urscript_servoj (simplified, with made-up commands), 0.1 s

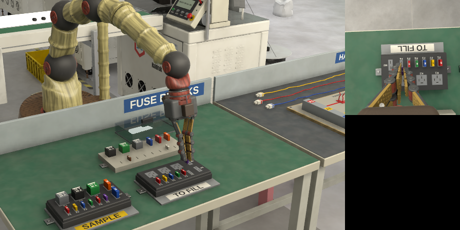R joints -21 17 43 50 -2 57 8, 739 258 88, 22 5 -97, 24 -97 0, 4. Torso joints 47. Base. Camera 2072 -308 848, -85 33 -40, 35 93 2
servoj([-0.3586, 0.3036, 0.7529, 0.8640, -0.0341, 0.9877, 0.1360])
rq_move(248)
set_torso([0.047])
set_base([0.000, 0.000, 0.0000])

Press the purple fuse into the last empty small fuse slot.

servoj([-0.3604, 0.3432, 0.7469, 0.8394, -0.0346, 0.9655, 0.1383])
rq_move(255)
